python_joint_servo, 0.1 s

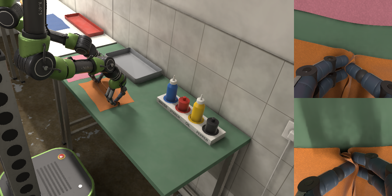R joints -15 -18 90 -19 -36 -151, 379 -163 16, -1 0 -100, -100 4 1, 0, tips 0 8 139, 12 20 145, -12 24 145. L joints -36 -10 84 -32 -45 -127, 385 52 18, -1 0 -100, 100 1 -1, 0, tips 0 12 144, 12 -1 145, -12 1 146. Torso joints 804. Base. Camera -207 -1078 845, 52 61 -59, 79 -60 8
right.servo_j([-0.260, -0.308, 1.578, -0.327, -0.630, -2.643])
right.gripper.move(0.000)
right.move_thumb(0.000, 0.008, 0.139)
right.move_index(0.012, 0.020, 0.145)
right.move_middle(-0.012, 0.024, 0.145)
left.servo_j([-0.620, -0.177, 1.474, -0.551, -0.790, -2.220])
left.gripper.move(0.000)
left.move_thumb(0.000, 0.012, 0.144)
left.move_index(0.012, -0.001, 0.145)
left.move_middle(-0.012, 0.001, 0.146)
torso.move(0.804)
base.move(0.000, 0.000, 0.000)

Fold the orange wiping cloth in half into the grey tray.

right.servo_j([-0.259, -0.307, 1.578, -0.325, -0.630, -2.646])
right.move_thumb(0.000, 0.018, 0.134)
right.move_index(0.012, 0.005, 0.141)
right.move_middle(-0.012, 0.015, 0.143)
left.servo_j([-0.618, -0.177, 1.474, -0.551, -0.789, -2.223])
left.move_thumb(0.000, -0.005, 0.135)
left.move_index(0.012, 0.014, 0.137)
left.move_middle(-0.012, 0.016, 0.137)
